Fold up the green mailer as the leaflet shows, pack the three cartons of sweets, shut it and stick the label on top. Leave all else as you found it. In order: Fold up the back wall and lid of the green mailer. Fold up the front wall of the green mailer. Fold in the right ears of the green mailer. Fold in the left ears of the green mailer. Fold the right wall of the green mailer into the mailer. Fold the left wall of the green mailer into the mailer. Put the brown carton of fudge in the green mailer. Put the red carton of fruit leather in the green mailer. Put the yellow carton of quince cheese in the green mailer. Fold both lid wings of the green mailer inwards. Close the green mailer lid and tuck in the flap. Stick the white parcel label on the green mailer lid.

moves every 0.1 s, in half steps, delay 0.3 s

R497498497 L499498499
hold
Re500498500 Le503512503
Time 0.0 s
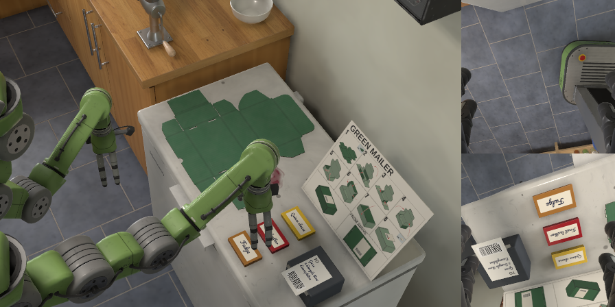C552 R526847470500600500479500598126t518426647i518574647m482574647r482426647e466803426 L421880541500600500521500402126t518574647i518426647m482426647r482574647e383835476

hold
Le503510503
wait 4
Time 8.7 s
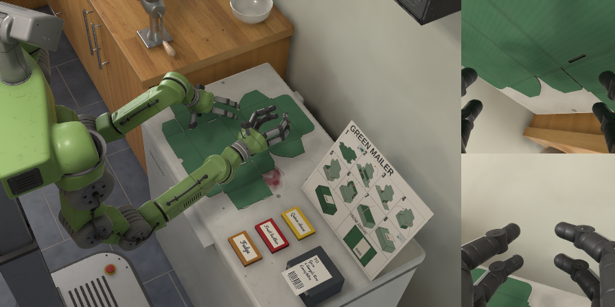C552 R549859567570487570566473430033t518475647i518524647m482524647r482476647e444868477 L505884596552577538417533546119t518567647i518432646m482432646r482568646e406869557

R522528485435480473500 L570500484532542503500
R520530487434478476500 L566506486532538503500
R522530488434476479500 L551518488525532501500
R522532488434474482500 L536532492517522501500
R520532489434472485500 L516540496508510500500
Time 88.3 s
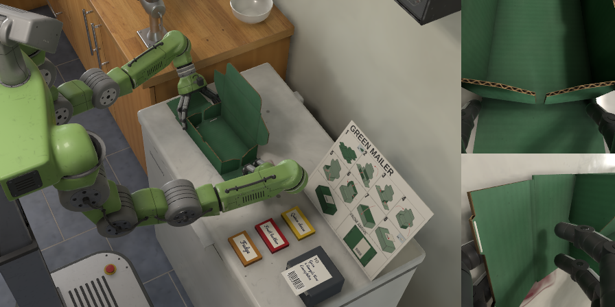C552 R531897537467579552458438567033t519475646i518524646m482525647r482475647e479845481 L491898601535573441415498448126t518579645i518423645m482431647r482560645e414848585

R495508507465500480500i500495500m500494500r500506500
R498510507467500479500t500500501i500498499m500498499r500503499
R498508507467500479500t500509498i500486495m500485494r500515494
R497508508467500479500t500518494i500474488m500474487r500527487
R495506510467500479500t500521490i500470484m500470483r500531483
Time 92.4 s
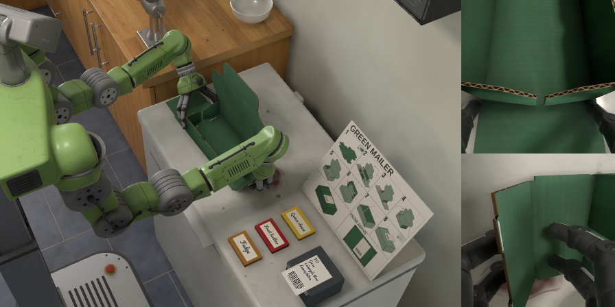C552 R530897539484595525449470581025t519475647i518516646m482516647r482477647e472844488 L491898601534573441414498448126t518577645i518423645m482431647r482560644e414848585

R504502496506500503500i500495500m500495500
R504502496506500503500i500495500m500495500
R505504493507500505500i500495500m500495500
R503498497501500501500t500507498i500492496m500492496r500510497
R497484506488500492500t500501500i500499500m500499500r500501500
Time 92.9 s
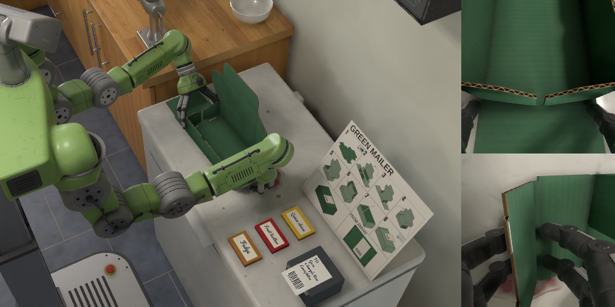C552 R530897538481593530450464579019t519475647i518510647m482510647r482476647e473845487 L491898601534573441414498448126t518577645i518423645m482431647r482560644e414848585

R489470515474500483500t500504501i500499501m500500501r500504501
R485466522468500480500t500503501i500501502m500501502r500497501
R485466525467500479500t500505500
R485468528467500479500t500506498i500492496m500492496r500509497
R483472529468500480500t500515494i500479488m500479488r500523491
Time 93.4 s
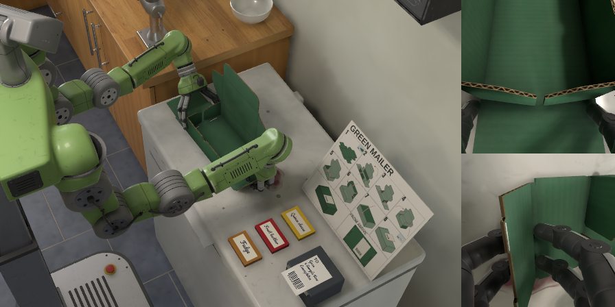C552 R530893539487597521448475582010t519478647i518504647m482505647r482479647e471842491 L491898601534573441414498448126t519577645i518423645m482430646r482560644e414848585

R482476530467500482500t500523489i500470479m500470479r500533484
R480478532467500482500t500521489r500531484
R480482535470500482500
R480488532475500485500r500529485
R488494519488500492500
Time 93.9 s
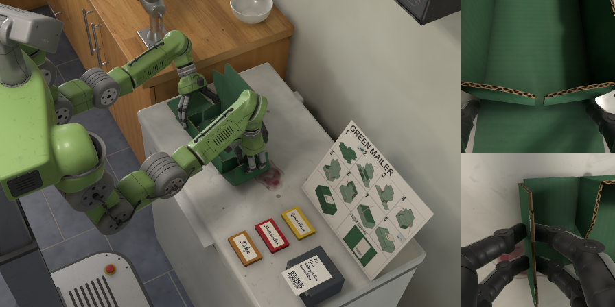C552 R526886546506599490447511584000t519484645i518498644m482498644r482485644e466837503 L491898601534573441414498448126t519576645i518422644m482430646r482560644e414848585

Rr500530485 Lt499499501
hold
Lt499497502
Lt500494503
R497502506501500501500 Lt500492504
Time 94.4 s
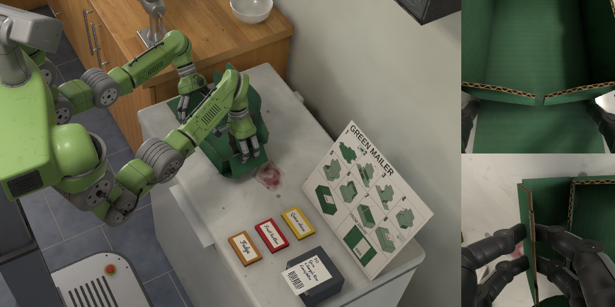C552 R523883550515596476449529581000t519484645i518497643m482498644r482484644e464835508 L491898601534573441415498448126t518578645i518422644m482430646r482560644e414848585

R493498510497500500500 Lt501490505
R489494515494500497500
R489492518494500497500
R488492519494500497500 Lt500495501
R488494519493500498500 Lt501494501
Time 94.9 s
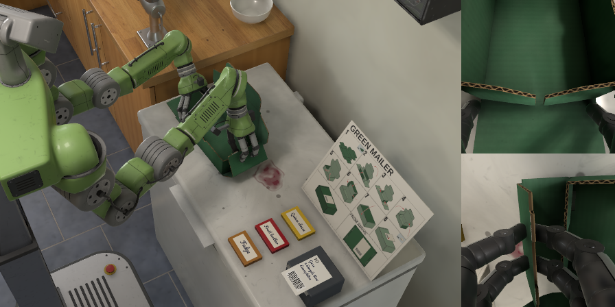C552 R522881551517595473450532580000t519484645i518497643m482498644r482484644e463834510 L491898601534573441415498448126t518579645i518422644m482430647r482560644e414848585

R489496518494500500500 Lt501493501
R489496518496500498500 Lt501491501
R488496517496500498500 Lt501490502
Lt501490504
hold
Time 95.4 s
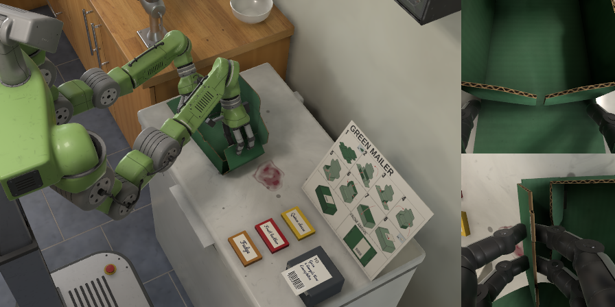C552 R519879556521592467451539578000t519484645i518497643m482498644r482485644e462831515 L492898601535573441415498448126t518576644i518423644m482431647r482560644e414848585

R500504500
hold
hold
hold
hold
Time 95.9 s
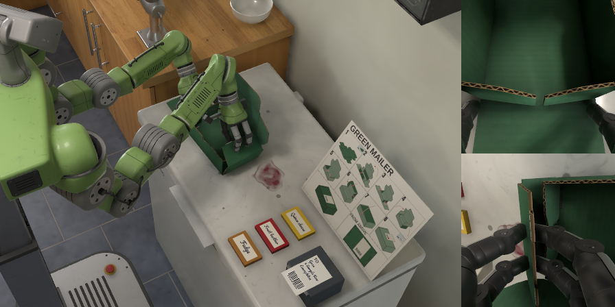C552 R519878557521592466451540578000t519484645i518497643m482498644r482485644e461830516 L491898601535573441415498448126t518576645i518423644m482430647r482560644e414848585

hold
Rt500515493i500481487m500481487r500523489
Rt500505498i500493496m500493496r500509497
Rt500499500i500501500m500501500r500500501
Rt500499500r500499500
Rt500498500i500501500m500501500r500498500
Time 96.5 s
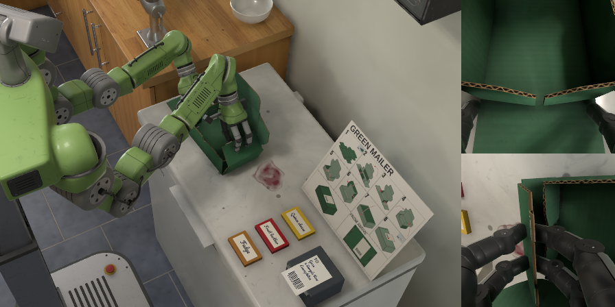C552 R519878557521592466451540578000t519484645i518498644m482498644r482484644e461830516 L491898601535573441415498448126t518576645i518423644m482430646r482560644e414848585

Rt500498500i500501499m500501499r500498500
Rt500494500i500507500m500507500r500494500
Rt500488501i500521502m500521502r500486501
Rt500483501i500530503m500530503r500478501
Rt500481501i500531502m500530502r500472500
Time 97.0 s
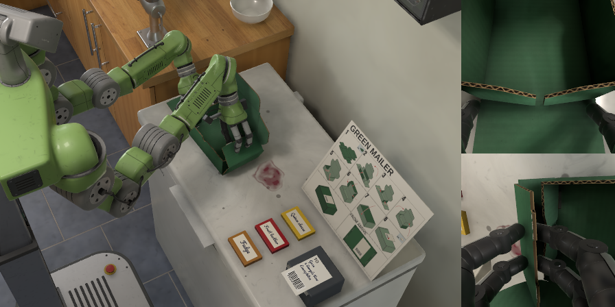C552 R518879557521592466451540578007t519479645i518501644m482502644r482480645e462830516 L491898601535573441415498448126t518576645i518423644m482430646r482560644e414848585

Rt500481500i500526500m500526500r500480500
Rt500479500i500522500m500522500r500485500
Ri500517500m500517500r500491501
Rt500492500r500496500
Rt500499500
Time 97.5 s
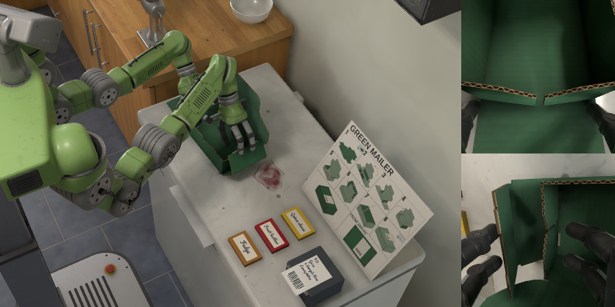C552 R518879557521592466451540578069t519453647i518538647m482538647r482451646e462830516 L491898601535573441415498448126t518576645i518423644m482430646r482560644e414848585

Rt500503500r500501500
Rt500504500
Rt500505500
R503500497501500501500r500502500
R510500488507498505500t500504500i500496500m500496500r500504500
R518500478515498508500t500507500i500490500m500490500r500510500
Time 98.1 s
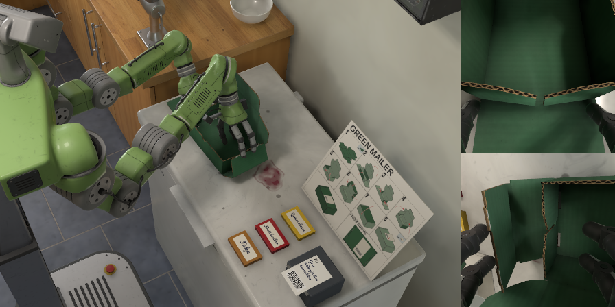C552 R518879557521592466451540578090t519445647i518551647m482551647r482445647e462830516 L491898601535573441415498448126t518576645i518423644m482430646r482560644e414848585

R521500473519500512500t500501500i500501500m500501500r500501500
R522500471519500512500t500498500
R522502471521500514500
R519506474522500515500
R518510475522498515500e518516467 Le492514491
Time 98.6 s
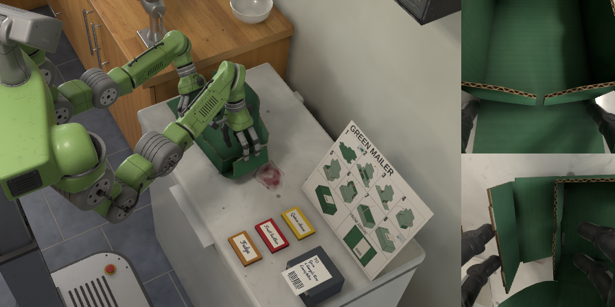C552 R522879552514597479448525582084t519449647i518549647m482549647r482450647e464832509 L491898601535573441415498448126t518576645i518423644m482430646r482560644e414848585

R517512477522498515500
R514514479522500515500
R512514481522502515500
R511514485523500517500
R509514486525500515500
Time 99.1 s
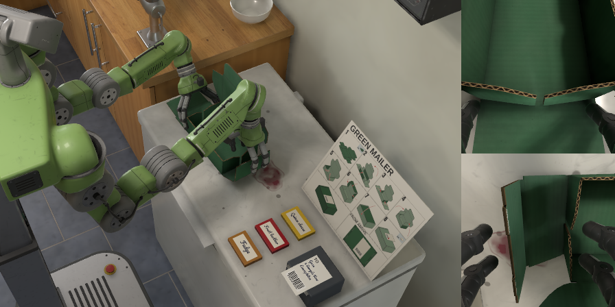C552 R526881547502600498445503584088t519448647i518552647m482552647r482448647e467835501 L491898601535573441415498448126t518576645i518423644m482430646r482560644e414848585

R506516489522500515500
R506516492522500515500
R506514495524500514500
R504514496525500515500
R504512496523500517500
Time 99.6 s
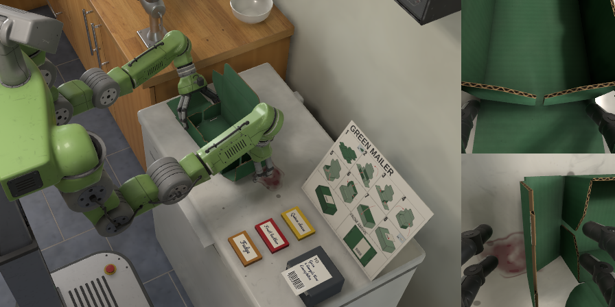C552 R528885544487597519447477582088t519448647i518552647m482552647r482448647e471837493 L491898601535573441415498448126t518575645i518423644m482430646r482560644e414848585

R503512494522500515500
R502512496524500514500
R500514497522500515500
R503510500522500515500
R501510501525500515500
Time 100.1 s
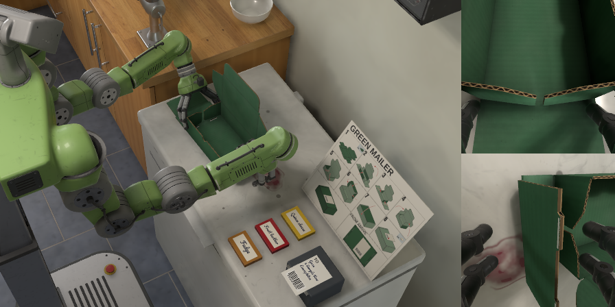C552 R528888543473587542453450573088t519448647i518552647m482552647r482448647e475840486 L491898601535573441415498448126t518575645i518423644m482430646r482560644e414848585

R499510501525502515500
R497508503522502515500
R498504504522500515500
R494504508524500514500
R492500512524500514500
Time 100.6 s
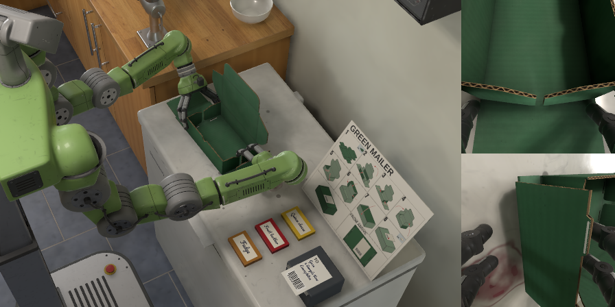C552 R528890544462571559462430560088t519448647i518552647m482552647r482448647e479841482 L491898601534573441415498448126t518575645i518423644m482430646r482560644e414848585

R488496517521500514500
R489484518514500509500
R489478515507500505500
R489476515
R489476518501500501500
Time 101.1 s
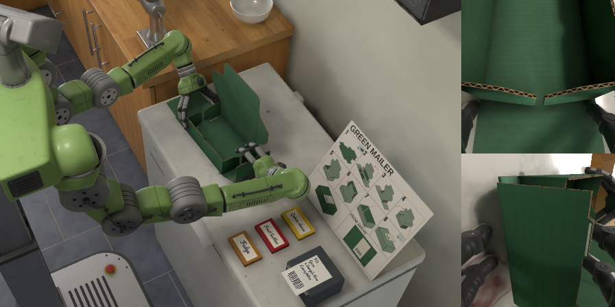C552 R526888548454554571471416545088t519448647i518552647m482552647r482448647e482842481 L491898601534573441415498448126t518576645i518423644m482430646r482560644e414848585

R488476519
R486478521
R486482524r500502500
R485486525500500500500t500502500
R485488525499500499500t500503500
